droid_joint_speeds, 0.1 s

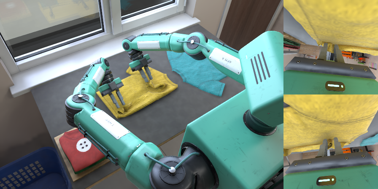R joints 88 -4 -135 30 143 -109 17, 647 -88 28, -68 -9 -72, 14 -99 -1, 20. L joints 81 15 -105 53 128 -112 42, 579 127 28, -81 -4 -59, 4 -100 1, 20. Torso joints 503. Base. Camera -38 426 921, 53 -36 -77, -55 -83 2

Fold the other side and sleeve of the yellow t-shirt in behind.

[0.12, 0.21, 0.63, 0.32, -0.60, 0.16, 0.26, 0.68, 0.17, 0.07, 0.03, 0.13, -0.10, 0.13, 0.01, 0.68, -0.039, 0.000, 0.000, 0.00]
